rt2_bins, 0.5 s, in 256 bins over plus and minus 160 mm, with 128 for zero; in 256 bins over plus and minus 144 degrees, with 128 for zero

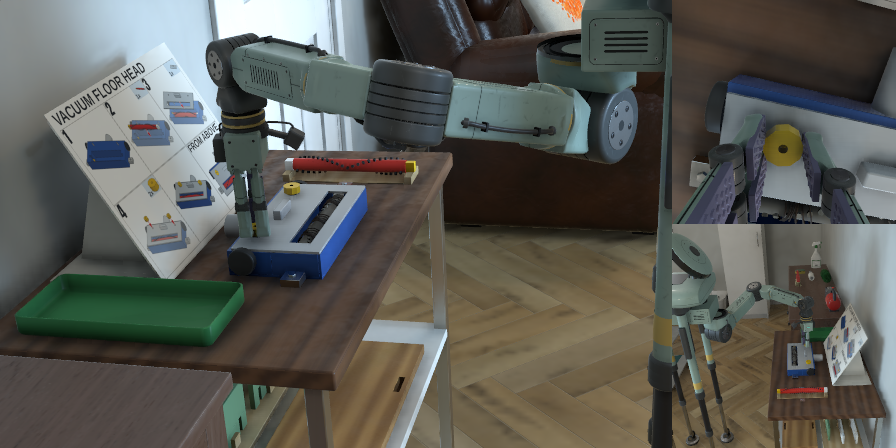R 703 77 70, 0 0 -100, 22 -98 0, 25. Base. Camera 122 1524 696, 28 -88 -38, -96 -27 -8

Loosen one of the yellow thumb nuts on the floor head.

0 128 128 128 128 128 181 254 128 128 128
